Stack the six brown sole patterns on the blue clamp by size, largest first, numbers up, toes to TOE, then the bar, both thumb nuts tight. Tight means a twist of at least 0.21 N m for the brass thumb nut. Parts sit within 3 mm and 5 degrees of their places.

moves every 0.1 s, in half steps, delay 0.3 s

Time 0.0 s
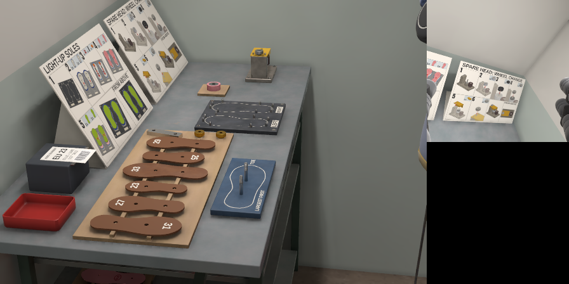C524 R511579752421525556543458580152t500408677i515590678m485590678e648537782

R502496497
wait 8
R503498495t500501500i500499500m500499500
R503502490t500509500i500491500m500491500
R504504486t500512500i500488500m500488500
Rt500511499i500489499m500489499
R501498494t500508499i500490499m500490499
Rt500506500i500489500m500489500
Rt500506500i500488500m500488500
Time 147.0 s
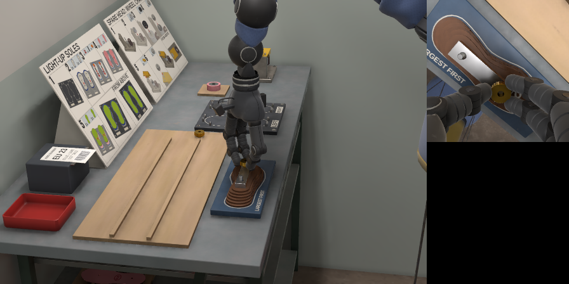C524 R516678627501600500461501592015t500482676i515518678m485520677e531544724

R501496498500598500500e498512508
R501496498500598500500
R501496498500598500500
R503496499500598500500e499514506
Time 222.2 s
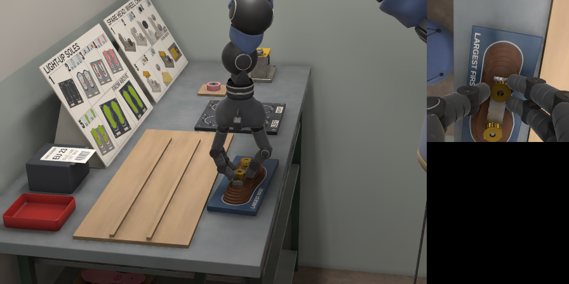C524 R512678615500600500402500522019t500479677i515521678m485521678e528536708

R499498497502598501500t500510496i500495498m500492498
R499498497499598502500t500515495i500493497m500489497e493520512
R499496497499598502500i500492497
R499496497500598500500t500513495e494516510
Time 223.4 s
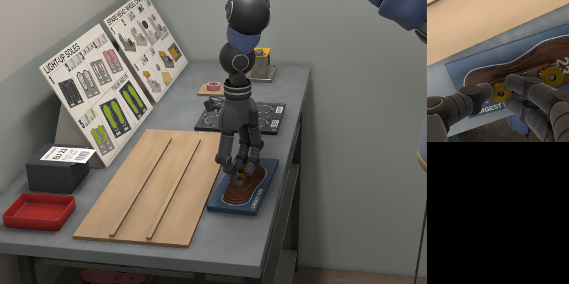C524 R510678614500600500568500574014t500482677i515518678m485520678e524545712

R502496501500598500500
R503496499500598500500e497516510
R504496500500598500500
R504496500500598500500e498514508
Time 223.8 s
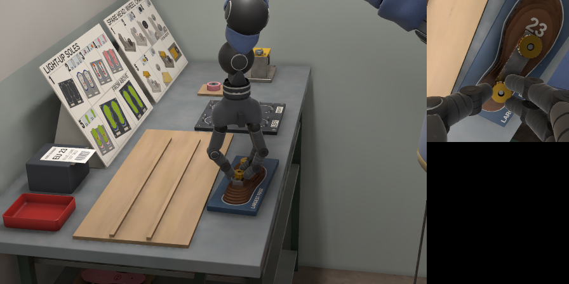C524 R510678615500600500600500501014t500482677i515518678m485520678e523549714

R504496500500598500500
R505496499500598500500
R504496498500598500500e496514507
R504496498500598500500
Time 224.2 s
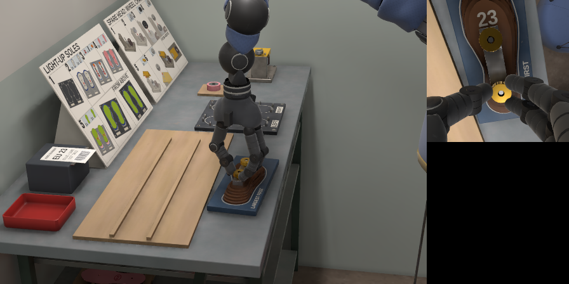C524 R511678616500600500577500436014t500482677i515518678m485520678e523552716

R505496496502598501500e495512504
R504496498500598500500
R505496496499598502500e498514508
R505496496499600502500
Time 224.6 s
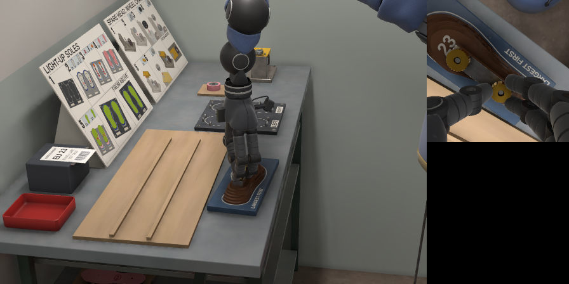C524 R511679616500600500516500401014t500482677i515518678m485520678e522554716

R503496495500598500500e497512505
R502496497500598500500
R502496497500594500500e497512505
R500496496500584500500
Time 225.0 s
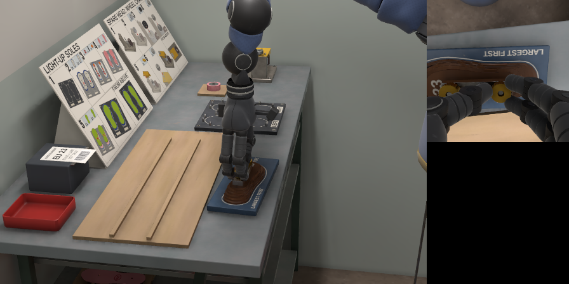C524 R512679616500600500448500415014t500482677i515518677m485520678e521557717

R500496496500562500500
R501496498499532502500
R501496498499510502500
hold
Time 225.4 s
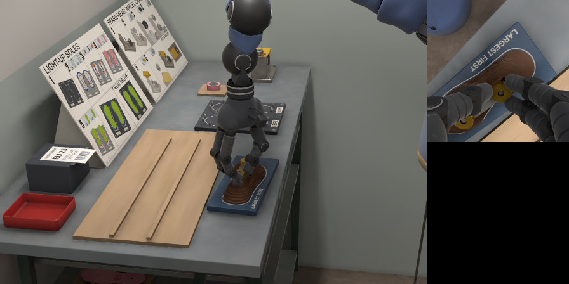C524 R512679615501600500409501458014t500482677i515518677m485520678e520559717

hold
Rt500507497i500495498m500494498
R501496498500496500500t500501500i500499500m500499500
R500496500500484500500t500499500i500501500m500501500e504496500
R500494500500468500500t500498500i500503500m500503500
R500494500500442500500t500497500i500504500m500504500
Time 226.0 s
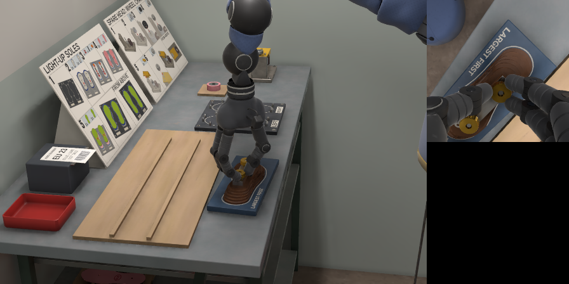C524 R512679615500600500408500462015t500482677i515518677m485520678e520559718

R500494500500418500500t500494500i500506500m500506500e505492503
R500496500502404501500t500494499i500504500m500503500
R500496500502400501500t500497499i500502500
R500498500502400501500e503494502
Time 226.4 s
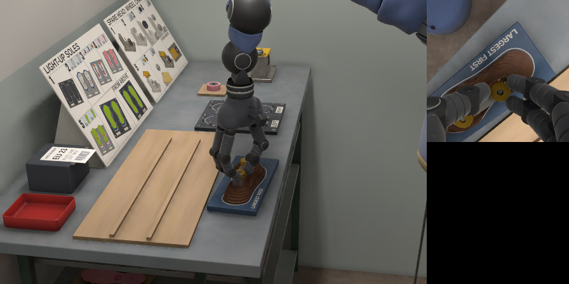C524 R512678615500600500424500435022t500478677i515522678m485523678e521557718

R500498500500402500500
R500498500500402500500e506488501
R498498499500400500500
R499496497502400501500
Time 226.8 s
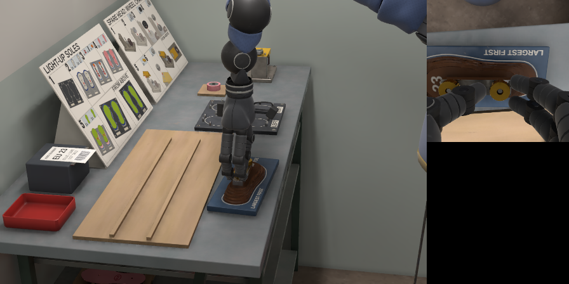C524 R511678616500600500476500403029t500474676i515525678m485525678e522556717

R499498497502400501500e503492495
R500496496500400500500
R500496496500400500500e505488496
R500498496500402500500
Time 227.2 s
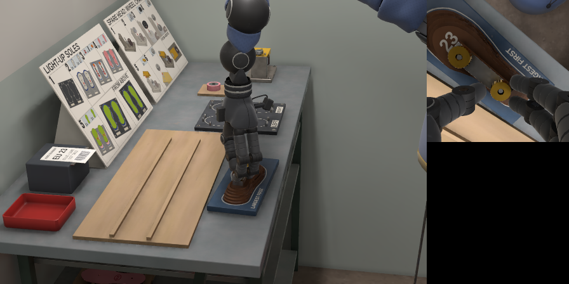C524 R511678616500600500554500416029t500474676i515525678m485525678e523552716

R500498496502402501500
R503498495502400501500e501490494
R503496495500400500500
R503496495500400500500e506486494
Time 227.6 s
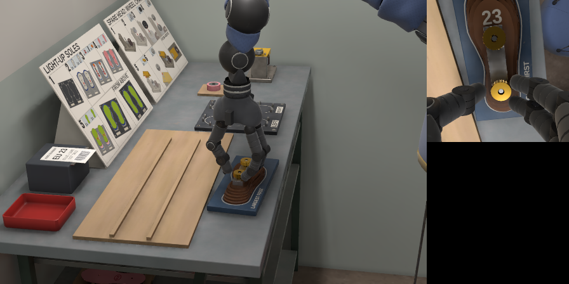C524 R510678615500600500596500472029t500474676i515525678m485525678e523550715

R502498497500402500500
R505498496502400501500
R505498496500400500500e503490495
R505498496500400500500
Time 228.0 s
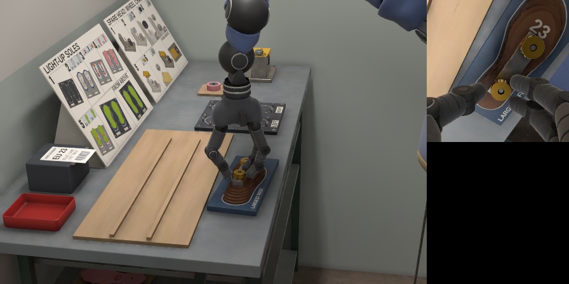C524 R510678615500600500590500543029t500474676i515525678m485525678e524547713

R504496498500402500500e506486497
R505496499500402500500
R505496499500400500500
R505498499500400500500e505490496
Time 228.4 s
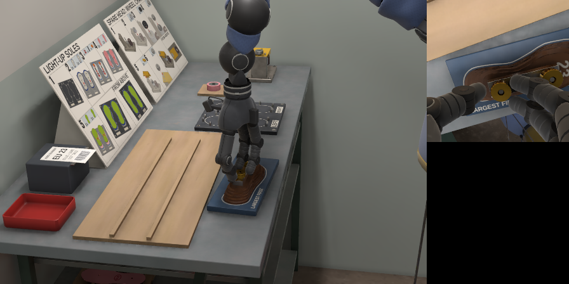C524 R511678614500600500548500588029t500474676i515525678m485525678e524544711

R504498498500400500500
R505496499500402500500e507486495
R504498500500402500500
R504498500500400500500
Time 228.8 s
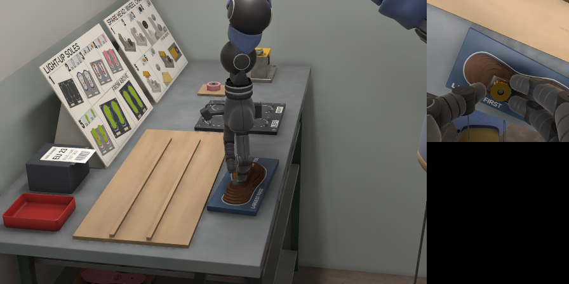C524 R511678614500600500478500598029t500474676i515525678m485525678e526541710

R504500500500404500500e505490496
R504500500500418500500
R504498500502438501500
R503498499500468500500
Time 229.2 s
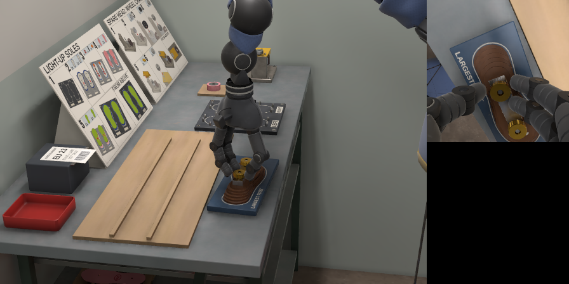C524 R512678614500600500419500559029t500474676i515525678m485525678e527539709

R503498499500490500500
hold
hold
R502498497500502500500t500505500i500496500m500494499
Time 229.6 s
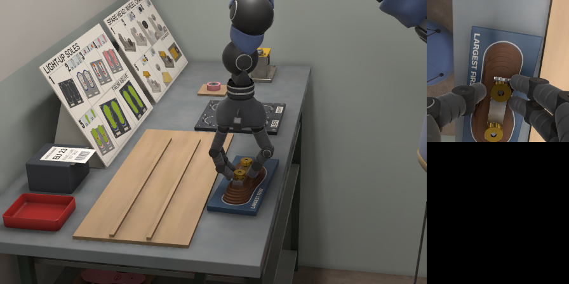C524 R512678615500600500402500518029t500474676i515525678m485525678e528536707

R502498497500508500500
R501498498500526500500i500496500m500494500
R501496498500548500500t500504500i500496500m500501500e497508505
R502496497500572500500t500504500i500496500m500501500
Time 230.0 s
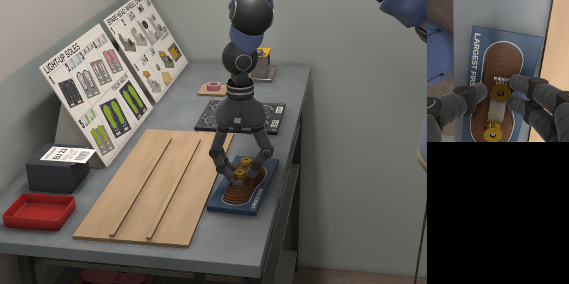C524 R512678615500600500402500518024t500476676i515523678m485523678e528537708

R500496496499590502500t500501500i500496500
R499498497500598500500t500504499i500497499m500495499e493518508
R499498497500598500500t500509496i500493497m500490497
R500498496502598501500t500515494i500490496m500487496
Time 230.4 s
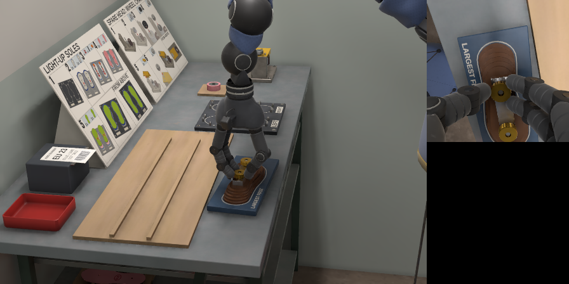C524 R512678614500600500422500563018t500480677i515519678m485522678e527539709

R499498497500598500500t500515494i500490496e493518508
R499498497500598500500i500489496m500488496
R498498499499598502500
R500498500499598502500e496520511
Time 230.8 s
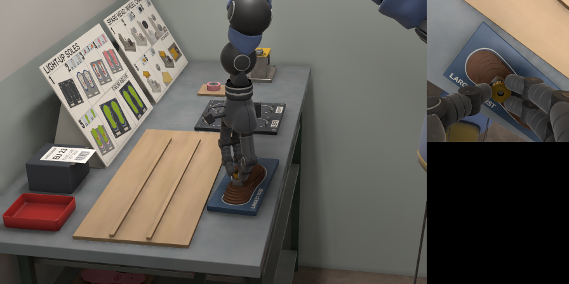C524 R511678614500600500473500596015t500481676i515518678m485520678e526541709

R500498500500600500500
R500498500500602500500e495516504
R500498500503604499500
R500498500504604498500
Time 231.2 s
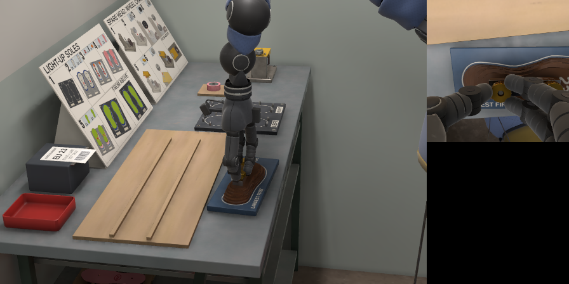C524 R511678614500600499542500591014t500482676i515518677m485519678e525544711

R500500500502606492500e492524509
R500500500502606492500
R502498501500604496500
R503498502499600497500e501528531
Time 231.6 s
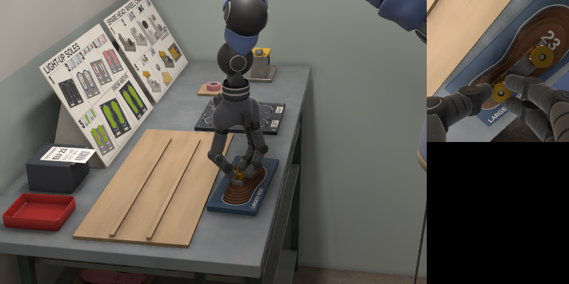C524 R510679615502600501593498537014t500482676i515518677m485519678e523548712

R503498502498598499500
R504498500500596500500
R505498499502584504500e499514513
R504498498504568505500
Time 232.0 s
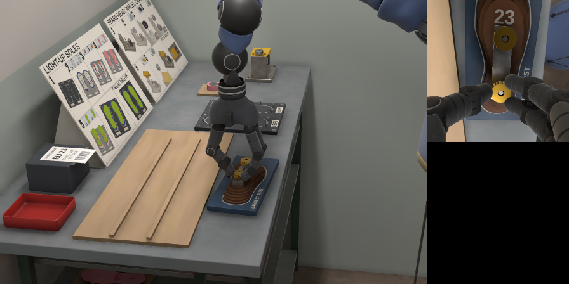C524 R510679616505600497590494457014t500482676i515518678m485520678e523553718

R502498497504542505500
R502498497
hold
hold
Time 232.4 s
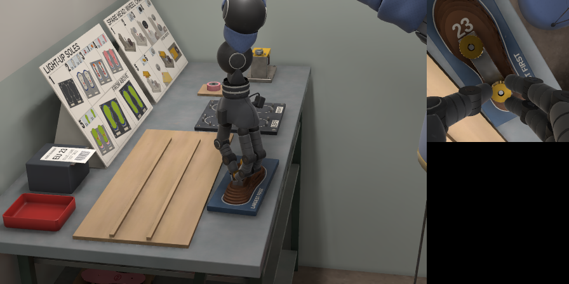C524 R511679616501600498559498419014t500482676i515518678m485519678e523555718

R502498497502498501500t500508497i500493498m500493498
R502496497503496502500t500501500i500499500m500499500
R500496496503484502500t500499500i500501500m500501500
R500496496502468501500t500498500i500503500m500503500e501492494
R499496497502440501500t500497500i500504500m500504500
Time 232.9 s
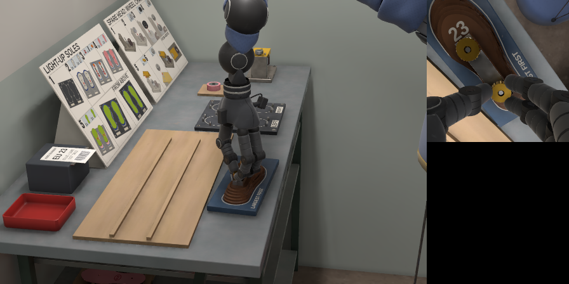C524 R511679616501600499559499419015t500481676i515518678m485520678e522554717

R499494497500414500500t500497500i500504500m500504500e505488499
R500496496500406500500m500502500
R502496497500408500500
R502498497502412501500e502492497
